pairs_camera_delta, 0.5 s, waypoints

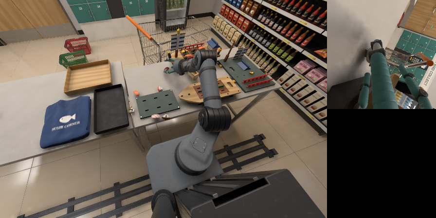R 37 -376 1035, -55 -27 79, -83 9 -55, 89. Base. Camera 727, 0 -53 -85

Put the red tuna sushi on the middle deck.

position x=-11 y=-4 z=+18 rotation rx=-0.1 ry=+0.0 rz=-0.1 | base forward=+0 left=+0 turn_left=+0.0
